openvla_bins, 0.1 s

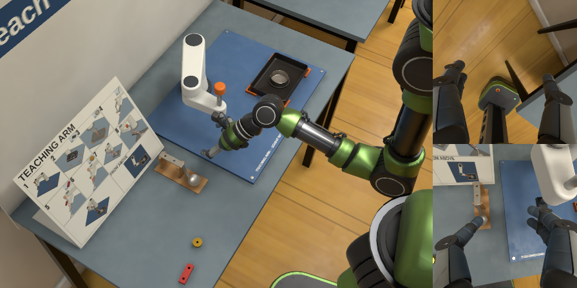R -8 -13 1390, -46 8 88, 54 -77 35, 76, tips 0 -47 146, 12 46 147, -12 46 147. L -261 535 1117, -13 50 86, -19 -86 47, 126, tips 0 75 145, 12 -74 147, -12 -74 147. Base. Camera 2092, 1 -57 -82

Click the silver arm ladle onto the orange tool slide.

112 135 132 130 123 118 154 128 128 128 128 128 128 128 128 128 128 128 128 128 128 128 255 128 128 128 128 128 128 128 128 128 128 128 128
